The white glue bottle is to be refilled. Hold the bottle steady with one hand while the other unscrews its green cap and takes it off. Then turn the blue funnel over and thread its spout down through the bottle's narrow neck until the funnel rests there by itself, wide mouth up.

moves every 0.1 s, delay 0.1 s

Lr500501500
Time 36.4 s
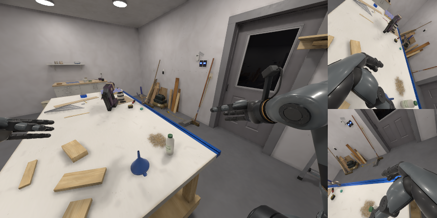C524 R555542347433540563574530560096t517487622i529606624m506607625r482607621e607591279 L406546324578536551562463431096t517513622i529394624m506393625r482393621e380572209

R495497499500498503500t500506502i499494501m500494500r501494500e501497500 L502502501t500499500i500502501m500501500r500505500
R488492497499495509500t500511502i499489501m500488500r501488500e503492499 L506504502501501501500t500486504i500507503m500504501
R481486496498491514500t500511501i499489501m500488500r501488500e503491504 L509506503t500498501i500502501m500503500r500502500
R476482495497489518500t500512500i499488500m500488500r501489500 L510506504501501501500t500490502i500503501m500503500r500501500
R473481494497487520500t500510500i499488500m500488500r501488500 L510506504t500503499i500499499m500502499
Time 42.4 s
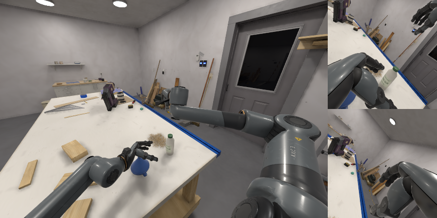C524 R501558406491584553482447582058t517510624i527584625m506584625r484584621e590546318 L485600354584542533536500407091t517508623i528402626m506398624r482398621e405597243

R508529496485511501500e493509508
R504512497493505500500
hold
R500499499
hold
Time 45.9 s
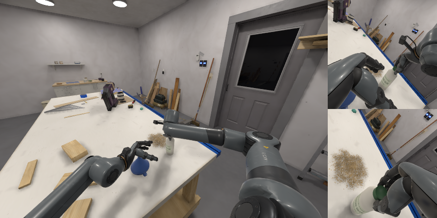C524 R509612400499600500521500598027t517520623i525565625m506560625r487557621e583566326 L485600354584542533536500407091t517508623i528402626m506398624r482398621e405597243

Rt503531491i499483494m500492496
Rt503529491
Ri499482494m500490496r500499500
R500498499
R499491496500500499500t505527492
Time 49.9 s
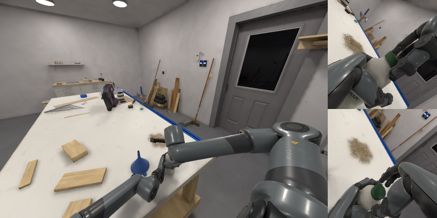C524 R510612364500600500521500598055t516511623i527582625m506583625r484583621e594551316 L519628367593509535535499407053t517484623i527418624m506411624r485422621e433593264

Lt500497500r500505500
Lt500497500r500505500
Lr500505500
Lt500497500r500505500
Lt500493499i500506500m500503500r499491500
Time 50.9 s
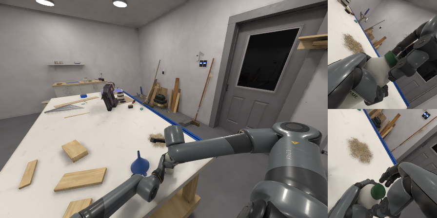C524 R510612364500600500521500598055t516511623i527582625m506583625r484583621e593551316 L519627367593509535536499407019t517463618i526430622m506425622r484420621e433593264

R497499500t500505500i500496500m500495500r500495500
R495498499t500505500i500495500m500495500 Lt505470486m500501500
R494497499t500505500i500495500m500495500r500495500 L500501500501500500500t506469485r501507499
R495497499t500504500i499494500m500495500r500495500
R497499500t500504500i499494500m500495500r500495500 L500503500
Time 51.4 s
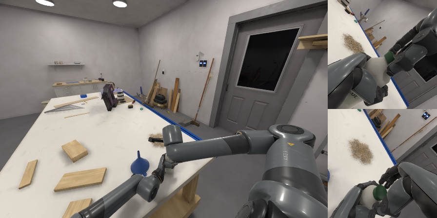C524 R508611363500600500521500598044t516516623i526577625m506577625r485578621e593554317 L519627367593509536536499407016t517464619i526432621m506431622r485427621e433593264

Rt500504500i499494500m500495500r500495500 L500504500t505469486r499495501
Rt500504500i499493500m500495500r500494500 L500505499
Rt500504500i499493500m500495500r500494500 L500507499
Rt500504500i499493500m500495500r501494500 L500508499r500506498
Rt500504500i500498499m500495500r501494500 L500509500
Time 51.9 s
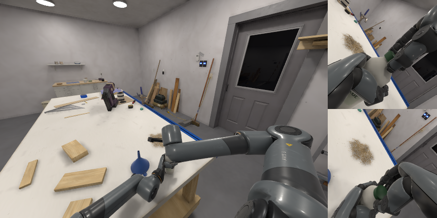C523 R508611364500600500521500598030t517522624i525568625m506569625r485569621e592555318 L519627367593509535536500407017t518465619i526432621m506431622r485424621e434593264

Rt500499500m500495500r501494500 L500509500
Rt500499500m500495500r501494500 Lt505467484r500498501
Rt500502500i500497500m500499500
Rt502521495i499487497m500495498
Rt504538486i498477492m500490495
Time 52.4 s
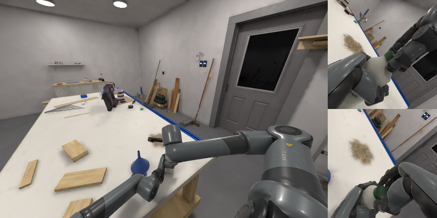C523 R508611364500600500521500598027t517523624i525569625m506565625r486561621e592555318 L519628368593510535536500407016t519464619i526432621m506431622r485428621e434593265

Rt507547476i497470487m500485493
R500500501t507545477
Rt507546476i497468486m500483492r500498500
Rm500483493
hold
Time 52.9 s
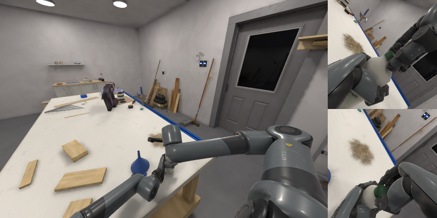C523 R508611363500600500521500598022t515527623i525568625m506565625r486559621e592555318 L519628368593510535535500407016t519464619i526432621m506431622r485427621e434593265

hold
R500500502499492500500
R500500502499484500500
R500500501500481500500
R499500501500480500500e489425479 L500508498
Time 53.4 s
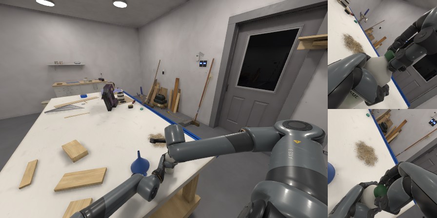C523 R508611364500600500507500600022t518527623i525568625m506564625r486558621e594549316 L519628368593510536536500407016t519465619i526432621m506431622r485427621e434593265

R498500501500482500500
R498500502499484501500
R499500502499484501500
R499499502500484501500i497466485m500488494
R499499501500485500500
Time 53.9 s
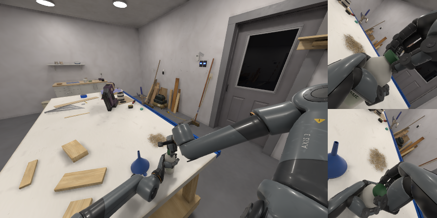C523 R508611364500600500478500597020t520528623i526569625m506561624r486558621e588522307 L518628368593510536536500407016t520465619i526432621m506431622r485427621e434593264

R498499501500485500500
R497499501499484500500t501544477
R497499500499483500500
R497499500500483501500e494489493
R497499500500483501500t498543477i497464484m500492496
